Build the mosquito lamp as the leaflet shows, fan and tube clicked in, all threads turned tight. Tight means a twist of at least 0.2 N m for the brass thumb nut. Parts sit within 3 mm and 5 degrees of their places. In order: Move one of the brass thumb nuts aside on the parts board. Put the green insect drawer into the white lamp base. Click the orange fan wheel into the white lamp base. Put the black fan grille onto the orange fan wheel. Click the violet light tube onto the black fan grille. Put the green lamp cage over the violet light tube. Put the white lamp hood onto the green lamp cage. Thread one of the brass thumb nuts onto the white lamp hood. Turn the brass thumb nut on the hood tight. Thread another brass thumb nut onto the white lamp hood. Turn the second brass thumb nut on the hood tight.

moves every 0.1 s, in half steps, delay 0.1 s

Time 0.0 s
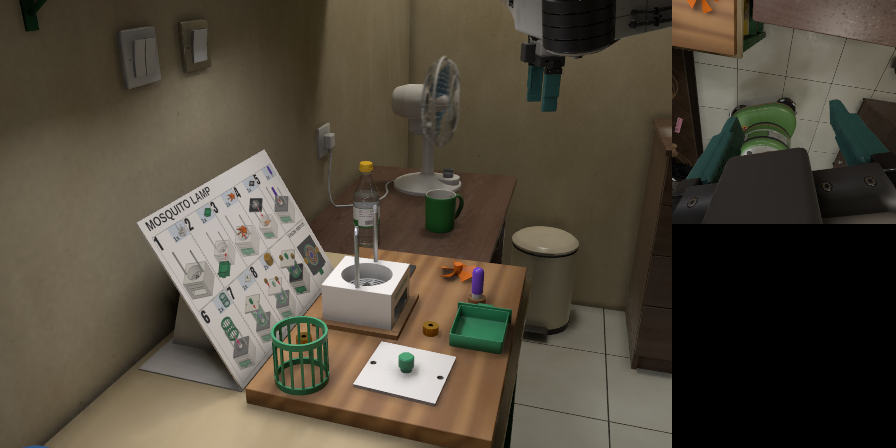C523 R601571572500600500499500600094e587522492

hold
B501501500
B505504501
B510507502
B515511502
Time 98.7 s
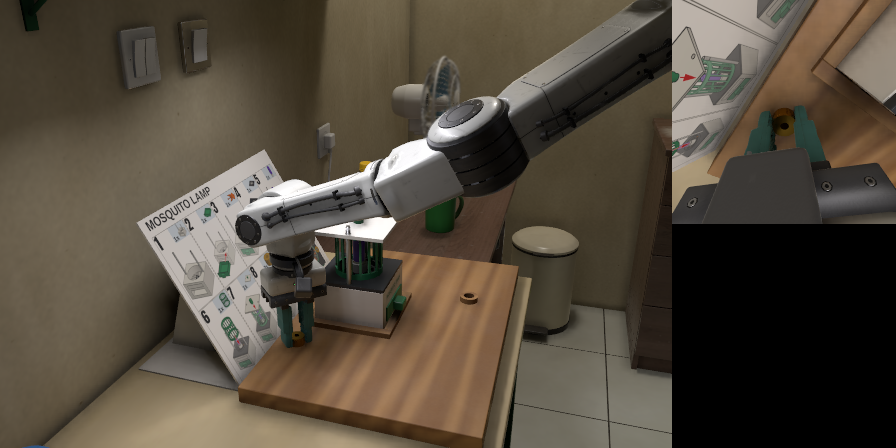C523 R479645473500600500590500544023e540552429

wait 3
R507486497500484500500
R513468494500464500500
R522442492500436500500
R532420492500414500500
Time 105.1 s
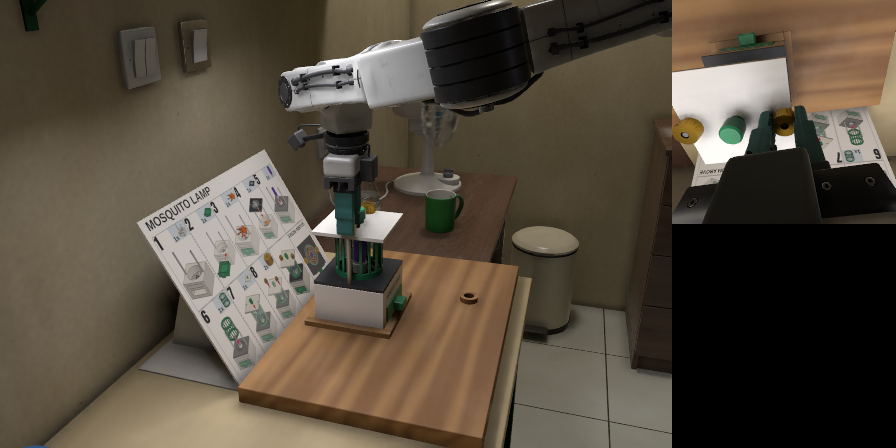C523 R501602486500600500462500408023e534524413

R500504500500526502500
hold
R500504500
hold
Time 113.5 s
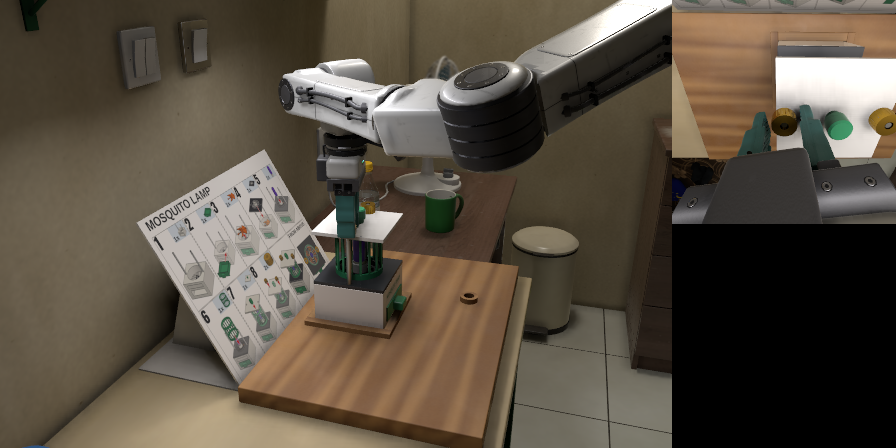C523 R501602486500600500492500600034e540542413

R502500500500430500500
R502500500500474500500e500500500
hold
hold
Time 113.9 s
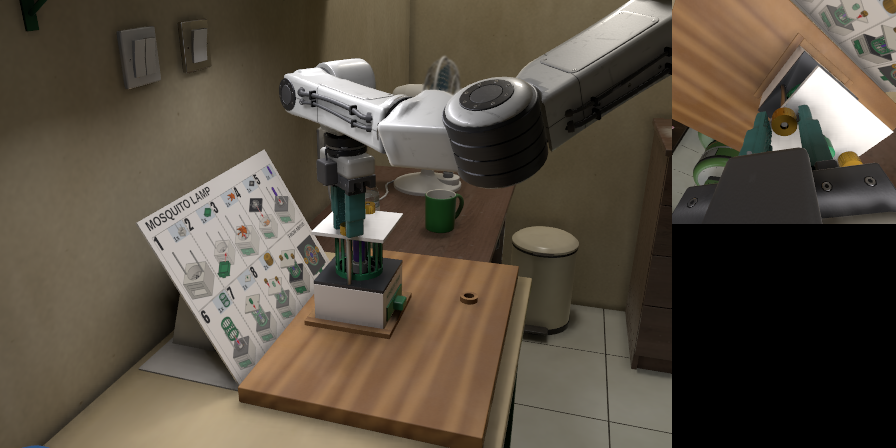C523 R501602486500600500451500587025e541544413

R500500500500500500500
R500500500500508500500
R500500500500550500500
R500500500500596500500
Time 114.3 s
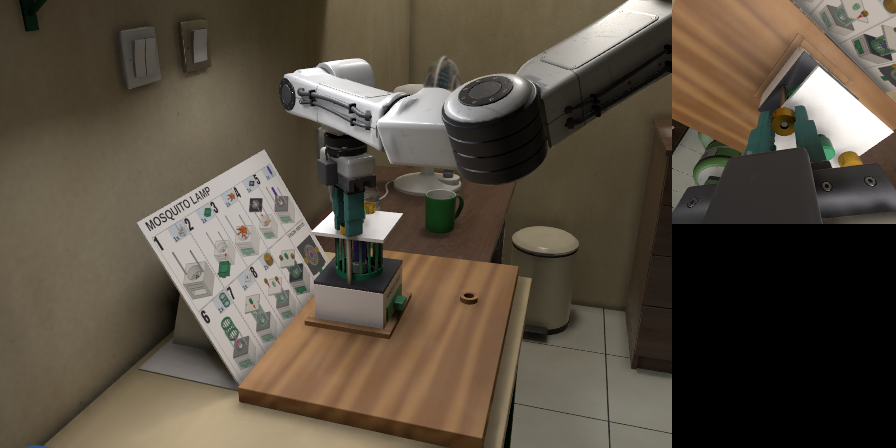C523 R501602486500600500457500590024e540543413

R500500500500616500500e488470498
R500500500500620500500
R500500500500622500500
R500500500500622500500e490472498
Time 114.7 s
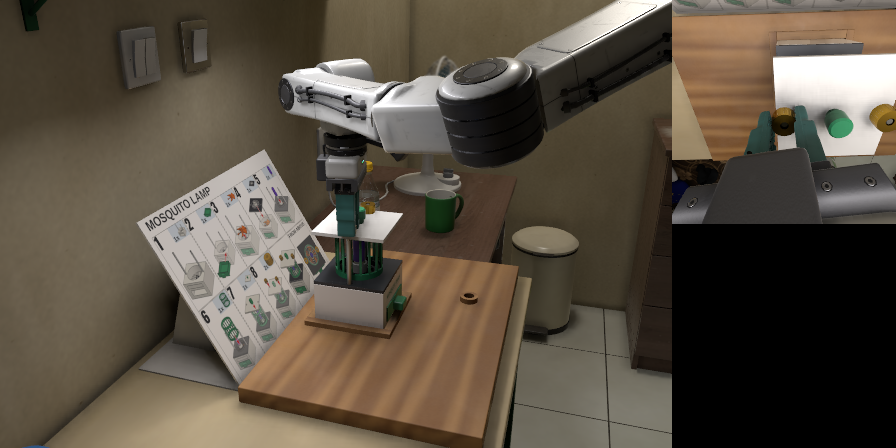C523 R501602486500600500539500592024e538538412

R500500500500620500500
R500500500500620500500
R500500500500622500500e491476503
R500500500500622500500
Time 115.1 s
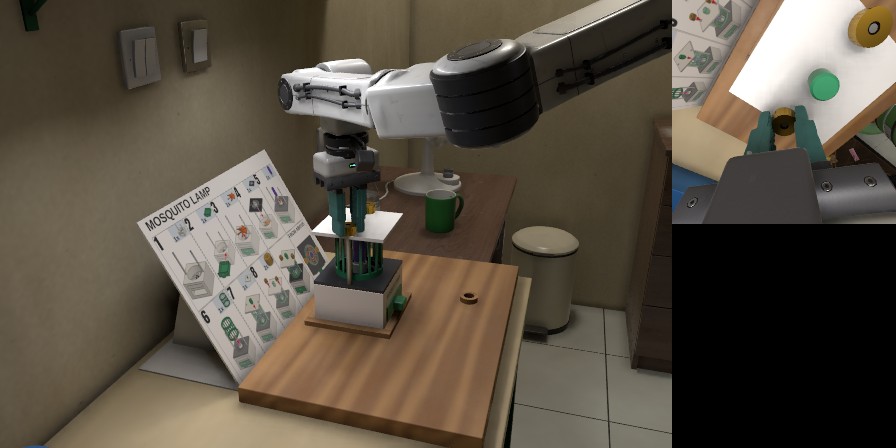C523 R501602486500600500593500538024e537534412

R500500500500622500500
R500500500500622500500e493482503
R500500500500622500500
R500500500500620500500e496482499
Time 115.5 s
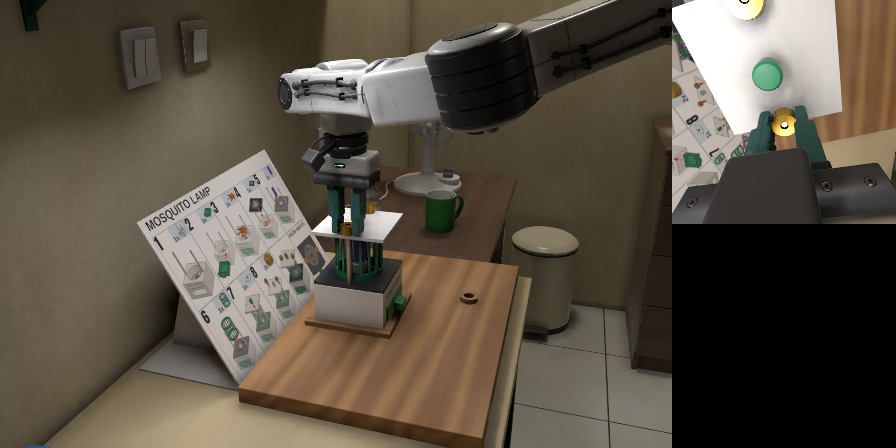C523 R501602486500600500587500450024e536529412

R500500500500620500500
R502500500500622500500e496482501
R502500500500622500500
R502500500500622500500
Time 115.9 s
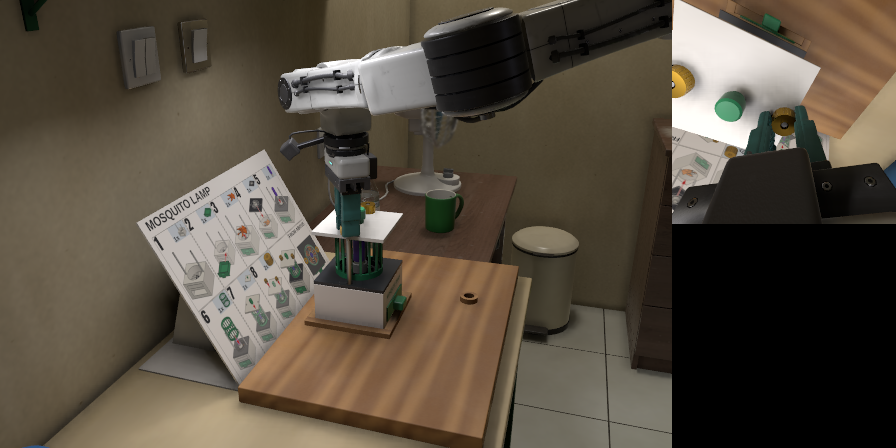C523 R501602486500600500504500400024e534525413

R502500500500622500500e495486503
R500500500500612500510
R500500500500572500500
hold
